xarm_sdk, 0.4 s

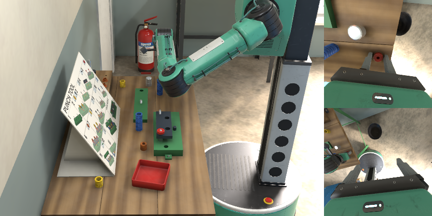R 478 -243 336, 0 0 -100, 0 -100 0, 110. L 464 27 15, 0 0 -100, -1 -100 0, 35. Base. Camera 346 1793 962, 6 -84 -53, -100 -8 2
right.set_servo_cartesian([477.5, -243.1, 335.8, -179.9, 0.1, 0.0])
right.set_gripper_position(850)
left.set_servo_cartesian([463.7, 26.8, 14.9, -179.9, 0.1, -0.4])
left.set_gripper_position(272)
base.move(0.0, 0.0, 0.0)

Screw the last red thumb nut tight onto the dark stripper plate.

right.set_servo_cartesian([477.5, -242.9, 335.8, -180.0, 0.1, 0.0])
left.set_servo_cartesian([463.5, 27.8, 24.1, -179.8, 0.2, 1.6])
left.set_gripper_position(1)
